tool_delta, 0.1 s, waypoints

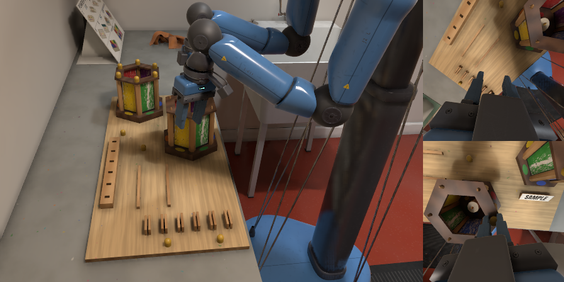R -48 547 1063, -13 99 -5, -38 0 92, 16. L -35 505 801, -15 99 4, 78 9 61, 42. Base. Camera 726, 3 58 82, 100 -4 0

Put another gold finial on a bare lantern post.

R500500500500500500513 L500500500 B501499500
